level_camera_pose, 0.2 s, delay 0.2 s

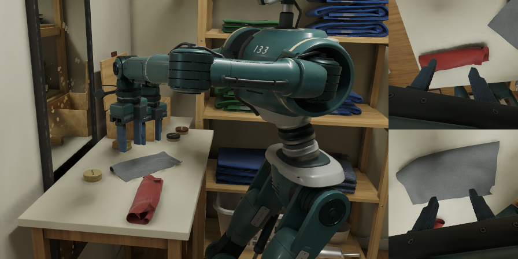R -139 440 1287, -1 100 1, 69 0 72, 56. L -167 370 1039, 0 100 0, 45 0 89, 60. Base. Camera 542, 1 30 95, 100 -2 0
R465610572499600501569500572056 L458593510500600500545500589060 B500500500

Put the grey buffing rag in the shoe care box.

R464613572499600501570500571056
